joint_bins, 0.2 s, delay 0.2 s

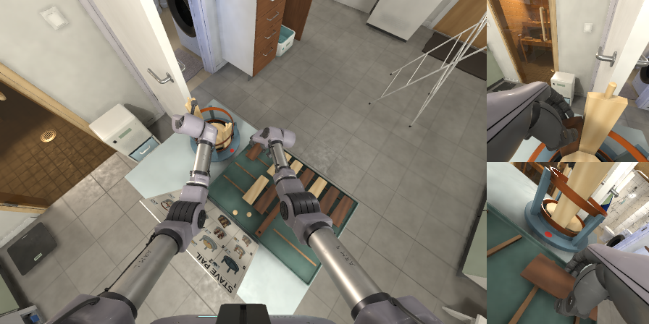R joints 38 -11 41 22 -54 -56, 620 -77 28, 0 0 -100, 63 78 0, 45, tips 15 16 125, 23 76 126, 5 76 125, -11 40 66, -27 38 60. L joints 33 -9 57 -43 -61 109, 694 255 166, 54 -17 -82, -15 -98 10, 19, tips 15 -30 124, 22 -64 126, 5 -64 125, -12 -43 56, -28 -40 51. Torso joints 569. Base. Head 0 69. Camera 216 0 856, 36 0 -93, 0 -100 0

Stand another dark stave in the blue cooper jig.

129 128 153 116 104 150 73 128 125 129 128 128 128 128 128 128 128 128 127 128 128 127 136 128 138 138 110 119 133 128 132 128 128 124 128 128 125 128 128 129 131 128 128 129 128 128 128 128 128 128
